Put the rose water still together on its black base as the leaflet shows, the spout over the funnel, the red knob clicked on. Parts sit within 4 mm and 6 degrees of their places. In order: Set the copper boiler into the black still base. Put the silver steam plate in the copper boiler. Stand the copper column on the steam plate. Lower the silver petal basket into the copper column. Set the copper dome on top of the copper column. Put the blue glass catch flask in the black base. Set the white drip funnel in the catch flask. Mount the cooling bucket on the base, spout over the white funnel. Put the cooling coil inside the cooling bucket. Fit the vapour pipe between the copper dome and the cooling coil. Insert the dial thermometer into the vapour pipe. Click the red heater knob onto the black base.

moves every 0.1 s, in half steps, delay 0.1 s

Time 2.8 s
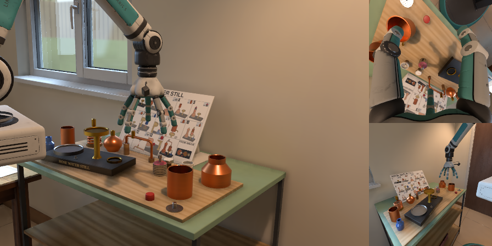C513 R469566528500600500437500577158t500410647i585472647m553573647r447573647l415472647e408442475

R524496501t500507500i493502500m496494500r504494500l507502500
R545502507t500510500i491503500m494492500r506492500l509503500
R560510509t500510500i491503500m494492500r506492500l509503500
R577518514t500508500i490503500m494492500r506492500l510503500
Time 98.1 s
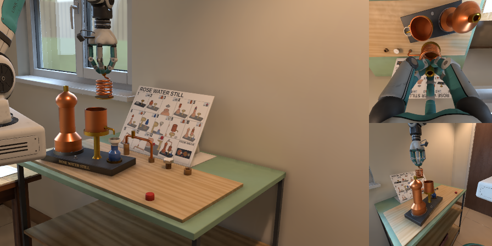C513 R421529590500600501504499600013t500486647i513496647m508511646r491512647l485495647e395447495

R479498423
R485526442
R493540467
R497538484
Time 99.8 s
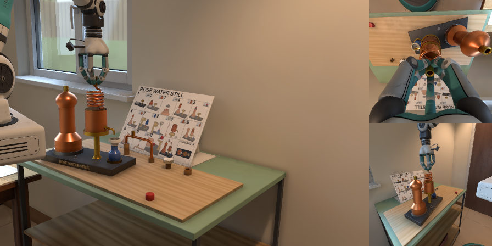C513 R418539575501600498504502600013t500485647i513496647m508511646r491512647l485495647e391441483

R499504496
hold
hold
hold
R500510497500500497500
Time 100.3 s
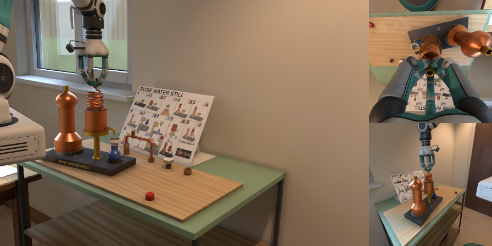C513 R417540575501600498504502600013t500485647i513496647m508511646r491512647l485495647e392441483

R500524497
R499536496
R500542497
R500544497
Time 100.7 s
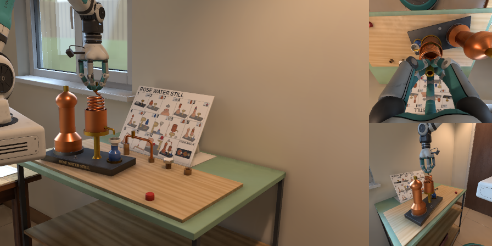C513 R418545575502600498504502600013t500485647i513496647m508511646r491512647l485495647e392442485

R499544496
R499538496
R499530496
R499522496
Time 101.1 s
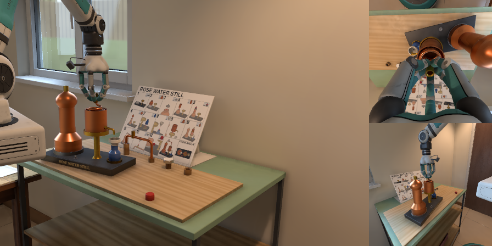C513 R418555575502600498504502600013t500485647i513496647m508511646r491512647l485495647e393444489

R500514497
R500506497
hold
hold
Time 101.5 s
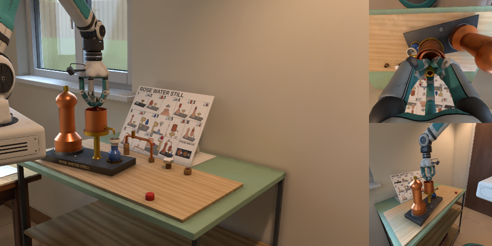C513 R418559574502600498504502600013t500485647i513496647m508511646r491512647l485495647e393444490

Rt500507497i490502495m495494496r506492495l510503495
Rt500499500i499500500m500499500r500499500l501500500
Ri501500500m500501500r500501500l499500500
Rm500501500
Rt500500499i501500499m500501499r500501499l500500499
Rt500499499m501501499l499500499
Rt500495499i505498499m503504499r497504499l496498499
Rt500491500i510497499m505508500r495507499l492497499
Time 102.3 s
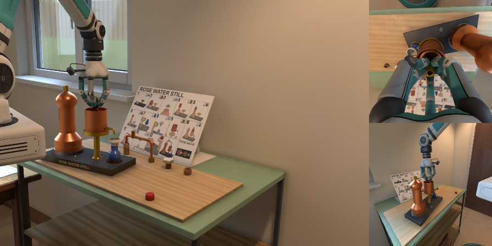C513 R418559574502600498504502600018t500483646i515495647m510513646r490514647l483495647e393444490

Ri509497500m505507501r495507500l492497500
Rr497504500l495499500
Rl498500501
hold
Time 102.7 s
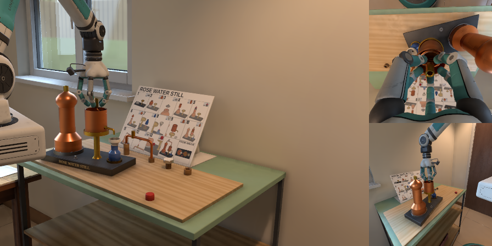C513 R418559574502600498504502600035t500474647i525492646m515521646r485521646l475492647e393444490

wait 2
R500484497t500501500i499500500l502500499
R500466497t500504498i494502498m497495498r503496498l507502497
R502444499t500501500i499501500m500499500r500500501l502500500
R505432506t500501499i498501499m499498499r501499499l502501499
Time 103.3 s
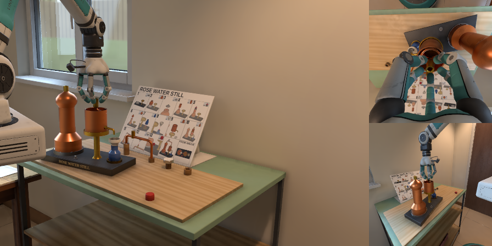C513 R418554575502600498504502600031t500476646i522493646m514519646r486519645l479493645e393444489

R518440524t500505498i493503497m495494497r504494497l507502497
R533460543t500500501i499500500m499500500r500499500l501500500
R549490561t500503499i495502498m497496498r503495498l505502498
R559516570501500502500t500497501i505498502m503504502r498503502l495498502
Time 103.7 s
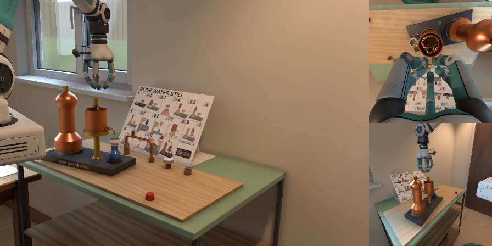C513 R423544582502600498504502600026t500478646i519494645m511516644r488516645l482494644e394444490

R562544568t500498501r498503502
R565560558l495498502
R565568549503500500500
R566572541
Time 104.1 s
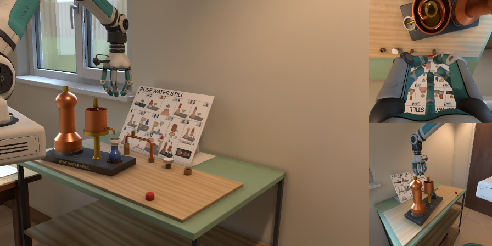C513 R436554596501600498504502600031t500476646i523493646m514519646r486519646l478493646e402455505

R554584530
R541592520503502500500
R525590511
R513580502
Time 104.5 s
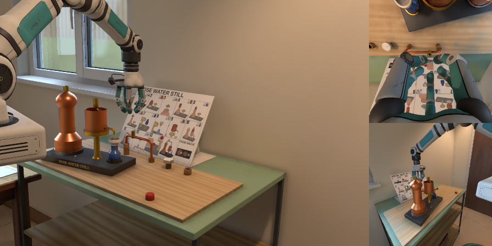C513 R447572603500600499505501600032t500476647i523492646m514519646r486519646l478492646e409468516

R504562499
R502544499
R500524497
R500512497
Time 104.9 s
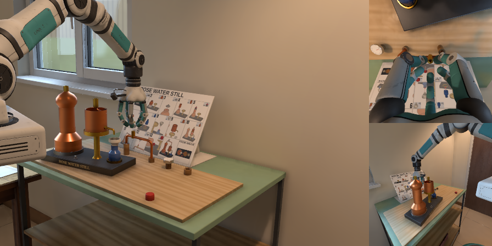C513 R448585603500600499505501600032t500476647i523492646m514519646r486519646l478492646e412474520

hold
hold
hold
R499506496t500503500i498501500m499498500r502498500l502501500
R499516496t500505500i496501500m498497500r503496500l504501500
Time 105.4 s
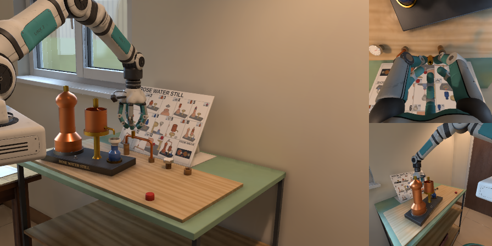C513 R448586603500600500505500600032t500476647i523492646m514519646r486519646l478492646e412475520

R500524497t500505500
R500526497t500505500i496501500m498497500r503496500l504502500
R499522496t500505500i496501500m498497500r503496500l504502500
R499514496t500505500i496502500m498497500r503496500l504502500
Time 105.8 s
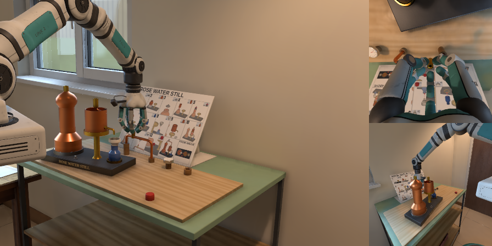C513 R448591603500600500505500600023t500482647i519494646m512516646r489515647l481494646e413477522

R500506497t500505500i496502500m497497500r503496500l504501500
Rt500505500i496502500m497497500r503496500l504501500
Rt500501500i495501500m497497500l505501500
Ri495501500m497496500r500500499l505501500
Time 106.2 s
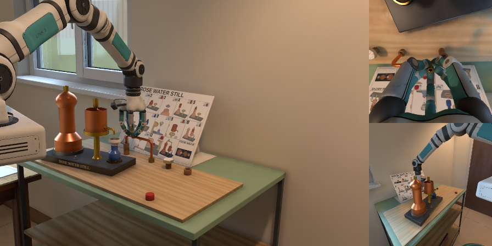C513 R448593603500600500505500600013t500487647i515495647m509513646r491512647l486495647e413478522

Rt500499499i497501500m501500500r500500499l501500500
Rt500506497i495502497m497496497r505494496l505502497
R499496498t500510495i490503493m494492493r508489493l510504493
R500486497t500509496r508489494
R500472497m494492495r507490494
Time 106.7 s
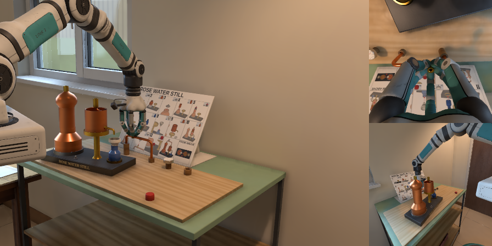C513 R448593603500600500505500600011t500488646i512496647m508512646r492511647l488496647e413478522

R499460496
R497448497l508503495
R495432494500498500500t500509496i490503494r507489493l510504495
R492414494500496500500t500510495i488503493m493490494r508487492l511504493
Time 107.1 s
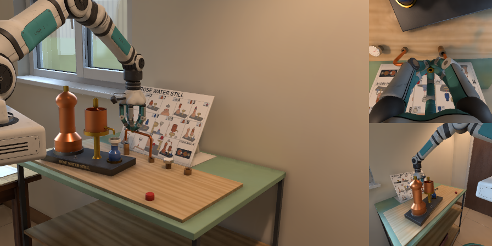C513 R448586603500600500505500600010t500488647i512496646m508511646r493511647l488496646e412475520

R481402490500494500500t500511494i487504492m492489492r509486490l512505492
R471398488500492500500m492489493
R459402482500492500500
R449408477498492501500m492490493
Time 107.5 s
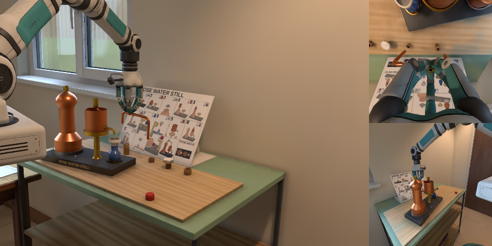C513 R444566602500600500501500600009t500488647i512496646m508511646r493510647l489496646e408465514

R441412474498492501500
R437414475500494500500
R432416476500494500500
R432418476498492501500
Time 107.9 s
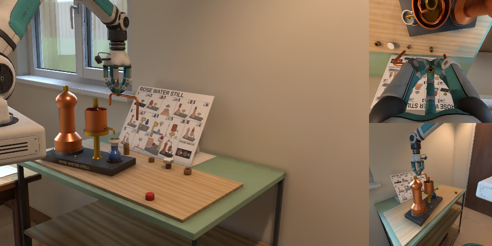C513 R432548597500600500495500600009t500489647i512496646m508511646r493510647l489496646e401454504

R430422476498492501500
R424428475500492500500i488503493r510486491l511505494
R417438470500494500500
R413448469498494501500
